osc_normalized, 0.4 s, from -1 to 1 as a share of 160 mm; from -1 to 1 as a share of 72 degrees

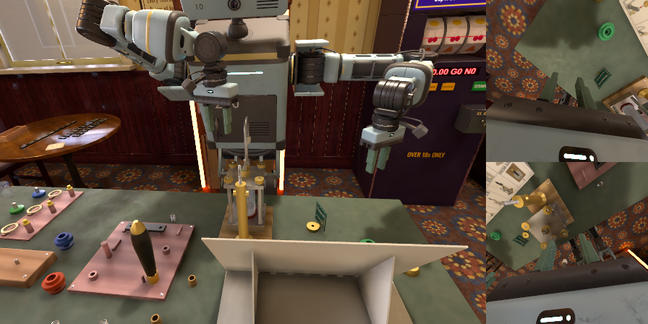R 368 -26 1089, 0 0 -100, -34 -94 0, 44. L 345 420 961, 0 0 -100, 54 -84 0, 34. Base. Camera 1042 137 1346, -87 -13 -47, -12 99 -5

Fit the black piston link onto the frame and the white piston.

[0.150, -0.443, -0.455, 0.002, -0.001, -0.282, 0.19, 0.000, 0.000, 0.000, 0.000, 0.000, 0.000, 0.38, 0.000, 0.000, 0.000]
